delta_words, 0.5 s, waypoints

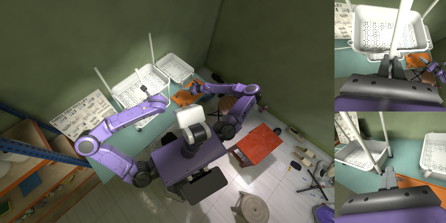R 115 1064 722, -85 45 27, 31 0 95, 0. L -116 753 448, -28 75 59, 87 -6 49, 13. Base. Camera 1259, -2 90 44, 100 2 0

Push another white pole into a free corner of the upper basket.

R right 0 L right 137 up 43 away 141 tipaway 26 cw 29 tipleft 10 close 13 B500500500
